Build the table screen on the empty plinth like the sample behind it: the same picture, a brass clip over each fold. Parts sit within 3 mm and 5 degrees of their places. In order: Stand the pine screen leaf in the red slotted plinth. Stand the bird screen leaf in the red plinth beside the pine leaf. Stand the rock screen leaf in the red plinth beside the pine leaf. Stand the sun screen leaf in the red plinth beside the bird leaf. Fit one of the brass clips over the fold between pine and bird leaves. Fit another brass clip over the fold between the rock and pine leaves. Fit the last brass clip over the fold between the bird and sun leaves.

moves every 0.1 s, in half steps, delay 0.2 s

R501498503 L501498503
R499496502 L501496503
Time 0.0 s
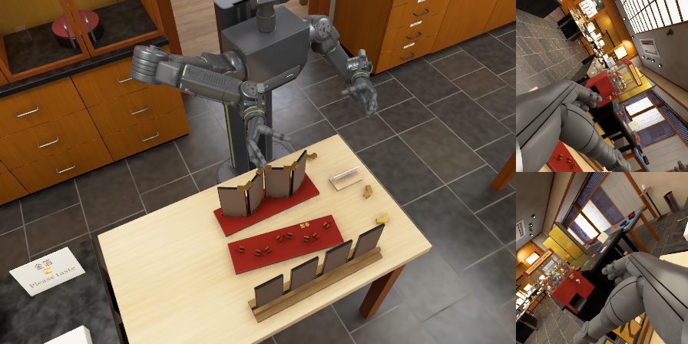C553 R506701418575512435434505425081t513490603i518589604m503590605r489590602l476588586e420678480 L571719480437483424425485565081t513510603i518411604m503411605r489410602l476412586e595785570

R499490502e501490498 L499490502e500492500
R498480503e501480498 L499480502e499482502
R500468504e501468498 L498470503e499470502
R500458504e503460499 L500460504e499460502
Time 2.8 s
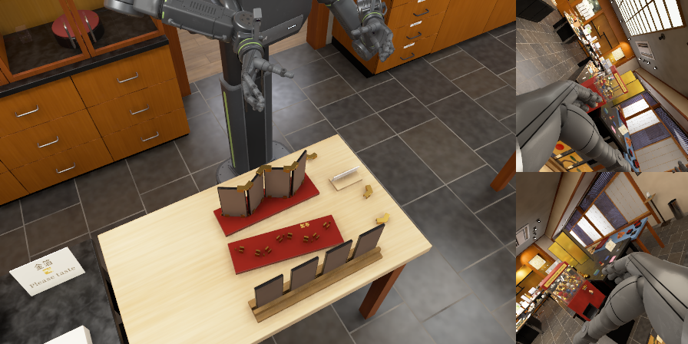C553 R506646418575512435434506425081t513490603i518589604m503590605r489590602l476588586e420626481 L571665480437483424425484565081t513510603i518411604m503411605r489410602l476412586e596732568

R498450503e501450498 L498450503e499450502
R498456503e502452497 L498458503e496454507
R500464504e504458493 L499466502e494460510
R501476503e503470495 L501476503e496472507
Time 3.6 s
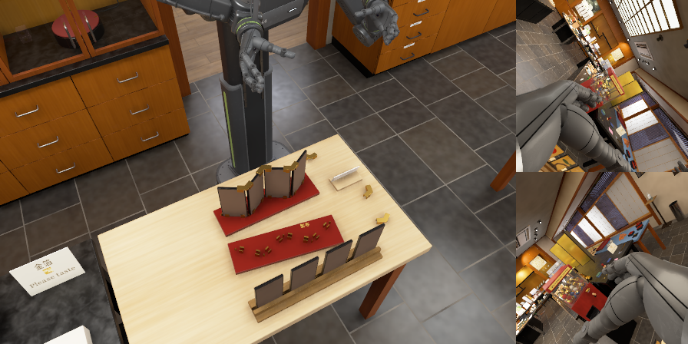C553 R506634418575512435434505425081t513490603i518589604m503590605r489590602l476588586e420611480 L571652480437483424425484565081t513510603i518411604m503411605r489410602l476412586e595718570

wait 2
Li501500500r500507501l500501501
Lm501500500r500532497l501517506
Li502500500m502500500r501553476l505544499
Lr502548460l506553476
Lr502526458l504537460
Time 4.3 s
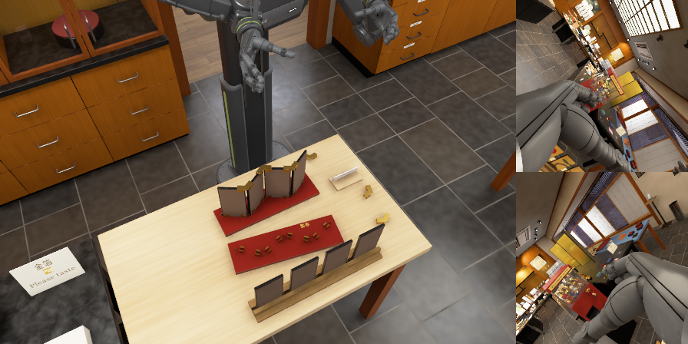C553 R506634418575512435434506425081t513490603i518589604m503590605r489590602l476588586e420611480 L571652480437483424425484565081t513510603i518411604m503411605r489420603l477416588e595718570

Lr501506474
Lr500500492l500500484
Lr500499496l500500495
L496500500503500495500t500495501i500508501m500506500
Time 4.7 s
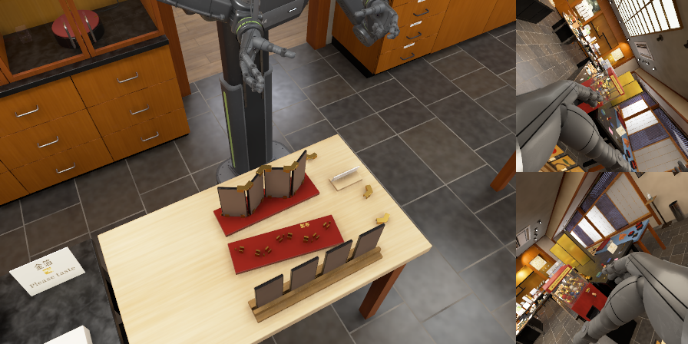C553 R506634418575512435434506425081t513490603i518589604m503590605r489590602l476588586e420611480 L571652480437483424425484565081t513511603i520411604m505411605r492467559l482468556e595718570

L491502495505498487500t500489501i500514501m500511500
L482506487511496472500t500489501i500514501m500512500r500500499
L471512479517496457500t500487500i500511500m500512500
L458522472521496443500t500488500i500511500m500512500
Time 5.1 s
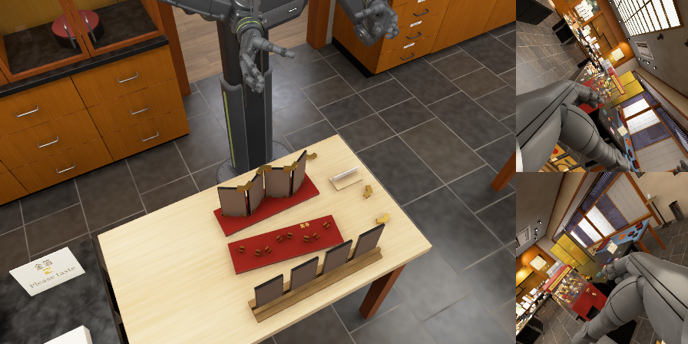C553 R506634418575512435434506425081t513490603i518589604m503590605r489590602l476588586e420611480 L571652479437486423425486564076t513506604i520419605m505416605r492466556l482468551e596717569

L450530470523498435500t500488500i500511500m500512500
L441544474521500429500t500487500i500511500m500512500
L434558483518506427500t500489500i500505500m500512500e519466467
L426572493513512429500t500491500i500506500m500505500e511480481
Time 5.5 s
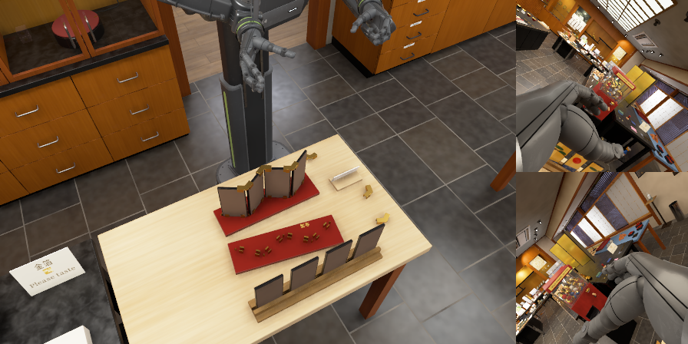C553 R506634418575512435434506425081t513490603i518589604m503590605r489590602l476588586e420611480 L564657474439515422421502562047t513491605i520433606m505431605r492466555l482468551e601710562

L420584499507518431500t500497500m500505500e504492493
L418592502506522432500i500501500m500501500
L417596504508526433500t500496499i500503499m500505499l501499499
L415596505509530436500t500499500i500501500m500501500
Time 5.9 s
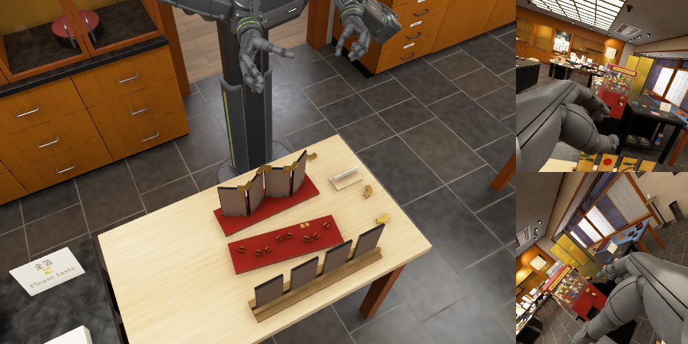C553 R506634418575512435434506425081t513490603i518589604m503590605r489590602l476588586e420611480 L552670471449546427432529567027t513480605i520441606m505440605r492466555l482468551e602706557

L416596503510534437500t500496499i500504499m500502499
L416598503512536438500t500501500i500499500m500499500e491490467
L416598503515538442500i500499500e488484456
L416596503515540444500e483482449
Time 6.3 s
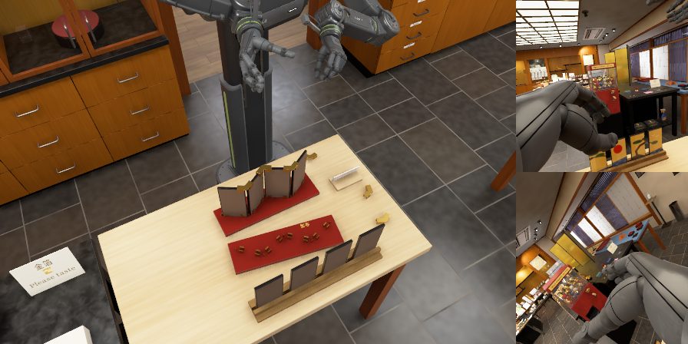C553 R506634418575512435434506425081t513490603i518589604m503590605r489590602l476588586e420611480 L538688472461568438460548578023t513479604i520443605m505443605r492466555l482467550e600707555

L416594503519540446500e477482443
L423588502519540451500e472480443
L432578503518536460500e470480447
L448560503515528469500
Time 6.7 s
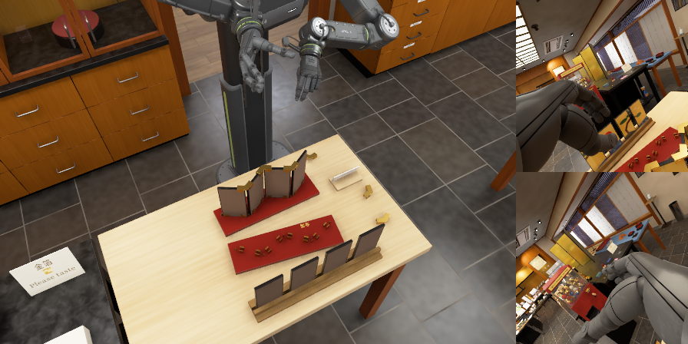C553 R506634418575512435434506425081t513490603i518589604m503590605r489590602l476588586e420611480 L523706472476585453497548588024t513479604i520442605m505443605r492466555l482467550e597705546

L463542504510520478500
L477524503508514486500
hold
hold
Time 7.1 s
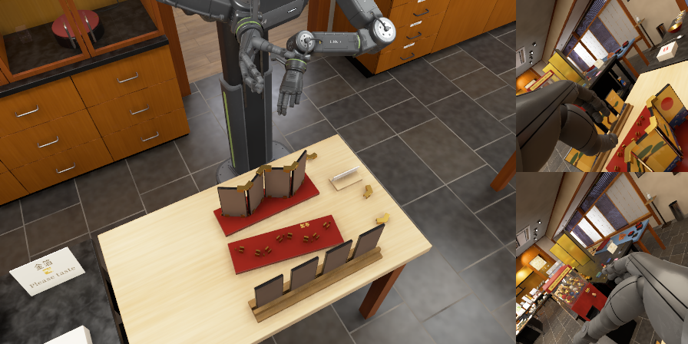C553 R506634418575512435434506425081t513490603i518589604m503590605r489590602l476588586e420611480 L513719472488593465523537590024t513479604i520442605m505443605r492466555l482467550e593702538

hold
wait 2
L500498504
L499498506
hold
